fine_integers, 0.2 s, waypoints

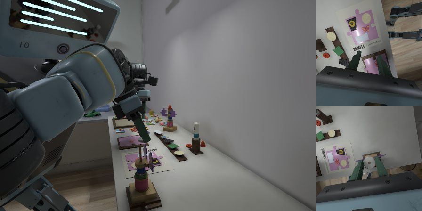R 470 -97 194, 34 15 -93, 41 -91 0, 35. L 376 215 175, -1 -16 -99, -99 13 -1, 46. Base. Camera 568 -563 359, -12 98 -17, 99 12 -2
46983,-9665,19408,-29428,-6254,-5744,3460,37597,21468,17524,19911,-22722,1701,4606,0,0,0

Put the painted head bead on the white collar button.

46997,-9805,19408,-29438,-6249,-5743,3073,36853,26435,16425,21693,-21138,1708,4606,-2,4,0
